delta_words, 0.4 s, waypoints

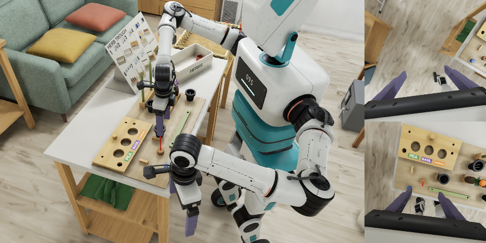R -42 895 887, 0 100 1, 23 -1 97, 88. L 28 786 444, 0 100 0, -32 0 95, 128. Base. Camera 1874, 3 70 71, 100 -4 0

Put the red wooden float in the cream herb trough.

R left 14 down 33 near 10 cw 6 close 56 L right 0 B500500500
